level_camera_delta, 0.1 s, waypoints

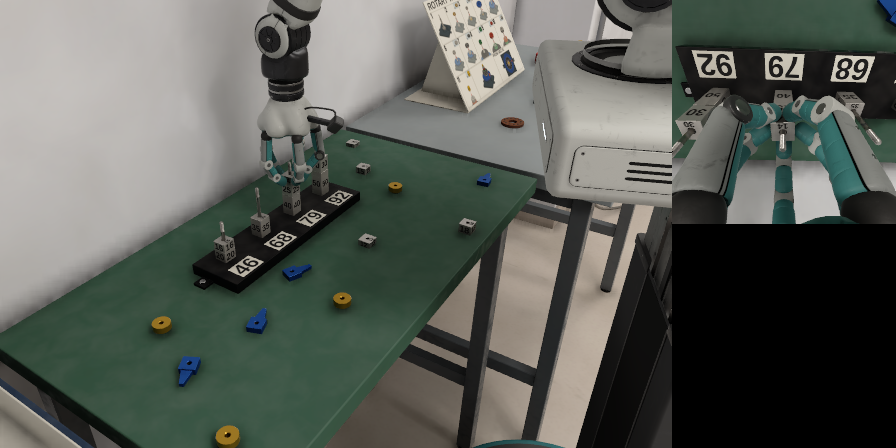R -89 501 977, 0 100 0, -100 0 -6, 24, tips 0 -18 146, 15 -8 145, 11 16 147, -14 18 147, -20 -6 146. Base. Camera 599, -1 53 85, 100 2 0

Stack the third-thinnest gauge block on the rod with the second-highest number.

R500501500499500500501t500499500i501501500m500501500r501499499l501501499 B500500500
